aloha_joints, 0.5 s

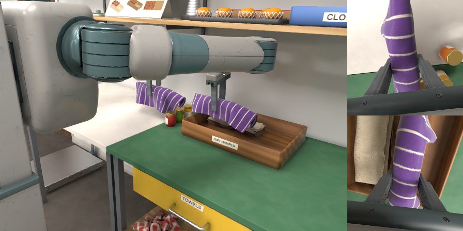R joints 87 26 -92 80 81 -82 -36, 735 -146 143, 14 0 -99, -99 -1 -14, 54. L joints 77 32 -74 82 77 -97 -42, 696 213 142, 0 0 -100, 100 1 0, 53. Torso joints 714. Base. Camera -281 -701 529, 73 58 -36, 63 -78 3
[1.342, 0.560, -1.299, 1.437, 1.353, -1.688, -0.725, 0.42, 1.514, 0.455, -1.600, 1.394, 1.413, -1.423, -0.625, 0.42, 0.714, 0.000, 0.000, 0.000]

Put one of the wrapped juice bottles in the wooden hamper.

[1.343, 0.560, -1.298, 1.438, 1.354, -1.689, -0.724, 0.35, 1.515, 0.455, -1.600, 1.395, 1.413, -1.425, -0.624, 0.36, 0.714, 0.000, -0.009, 0.000]
